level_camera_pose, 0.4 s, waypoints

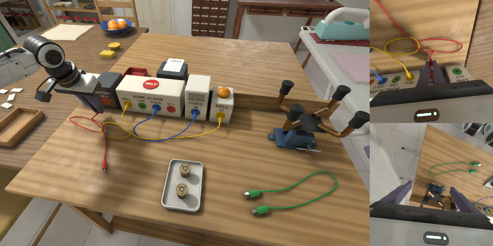R 422 276 187, -1 94 34, -100 0 -3, 128. L -315 437 477, 5 96 28, -98 0 18, 11. Base. Head 10 47. Camera 486, 0 73 68, 100 0 0
R605569297499594534400500497128 L421609369505596528402500518011 B500500500 E500500

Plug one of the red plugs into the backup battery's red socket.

L421609370505596529401500517006
